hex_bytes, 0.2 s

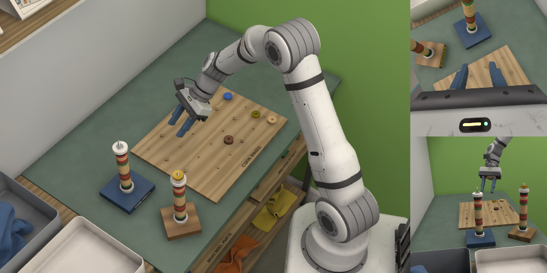R -80 1193 1066, -52 81 -26, -49 -4 87, 41. Base. Camera 2175, 0 76 65, 100 0 0

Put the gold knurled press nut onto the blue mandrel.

5A084978382C6EC7AA9FC800800800
